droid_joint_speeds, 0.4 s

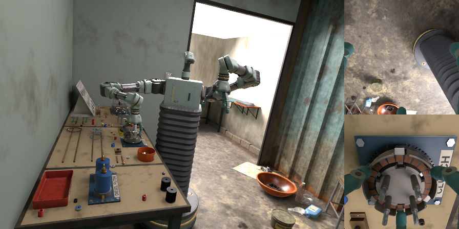R joints 76 61 -86 129 -134 105 129, 377 -275 53, 1 2 -100, 9 100 2, 95, tips 0 -57 147, 48 27 147, -48 27 147. L joints 123 37 -100 89 -108 125 -82, 495 216 343, 0 0 -100, 0 -100 0, 142, tips 0 82 147, 71 -41 147, -71 -41 147. Torso joints 391. Base. Camera 1654 51 550, -97 -7 -24, -10 99 13

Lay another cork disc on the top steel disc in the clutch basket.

[0.00, 0.00, 0.00, 0.00, 0.00, 0.00, 0.00, 0.25, 0.000, -0.006, 0.000, 0.005, 0.003, 0.000, -0.005, 0.003, 0.000, 0.00, 0.00, 0.00, 0.00, 0.00, 0.00, 0.00, 0.00, 0.000, 0.000, 0.000, 0.000, 0.000, 0.000, 0.000, 0.000, 0.000, 0.000, 0.000, 0.000, 0.000]
